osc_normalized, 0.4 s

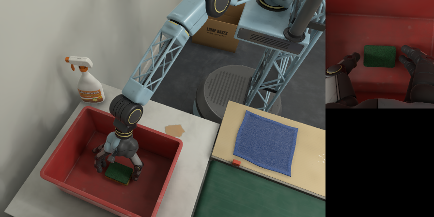R 414 943 49, -1 40 -91, 100 0 -1, 111, tips 0 -68 176, 30 66 178, 0 66 178, -30 123 158. Camera 163 1218 1014, 17 -52 -84, -93 -37 3

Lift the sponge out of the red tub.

[0.001, -0.003, -0.057, 0.000, 0.000, 0.000, -0.09, 0.000, 0.043, 0.000, 0.000, -0.091, 0.000, 0.000, -0.091, 0.000, 0.000, 0.000, 0.000]
